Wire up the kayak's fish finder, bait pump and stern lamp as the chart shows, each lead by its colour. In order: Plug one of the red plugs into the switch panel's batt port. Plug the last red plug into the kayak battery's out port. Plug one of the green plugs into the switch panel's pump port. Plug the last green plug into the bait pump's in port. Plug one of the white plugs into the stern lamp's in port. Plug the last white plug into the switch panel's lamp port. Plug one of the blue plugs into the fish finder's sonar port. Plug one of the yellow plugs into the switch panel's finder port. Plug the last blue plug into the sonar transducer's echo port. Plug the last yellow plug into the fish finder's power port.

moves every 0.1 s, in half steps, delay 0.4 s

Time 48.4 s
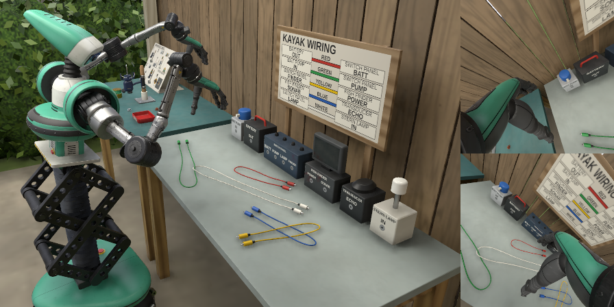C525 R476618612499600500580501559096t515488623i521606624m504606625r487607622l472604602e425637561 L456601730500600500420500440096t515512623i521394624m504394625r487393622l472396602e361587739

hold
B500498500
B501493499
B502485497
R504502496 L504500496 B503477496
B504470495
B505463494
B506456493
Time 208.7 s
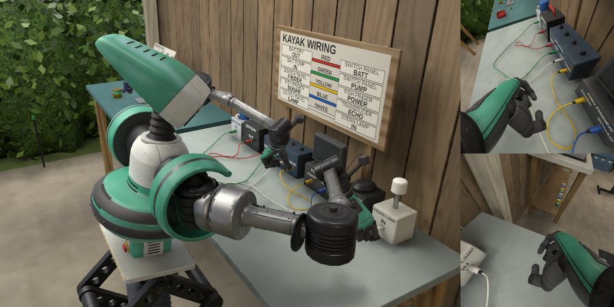C525 R589668488524591534547520414013t517527606i518567608m506543574r490540566l479539559e546612412 L545665585540591506557480420013t517473607i517433608m507457574r490460566l479461559e469595599

hold
hold
hold
hold
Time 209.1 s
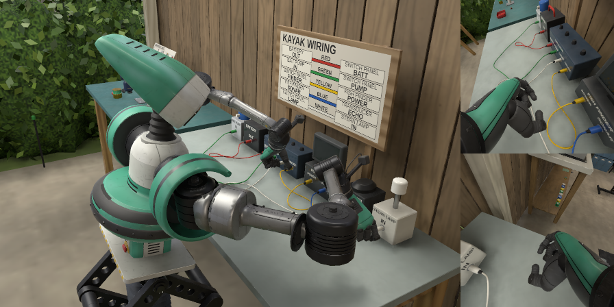C525 R589668488524591534547520414013t517527606i518567608m506543574r490540566l479539559e546612412 L545665585540591506557480420013t517473607i517433608m507457574r490460566l479461559e469595599

hold
hold
hold
hold
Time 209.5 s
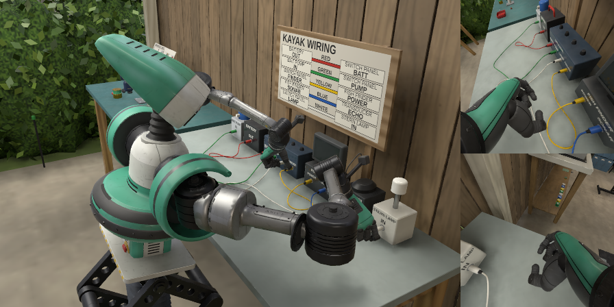C525 R589668488524591534547520414013t517527606i518567608m506543574r490540566l479539559e546612412 L545665585540591506557480420013t517473607i517433608m507457574r490460566l479461559e469595599

done
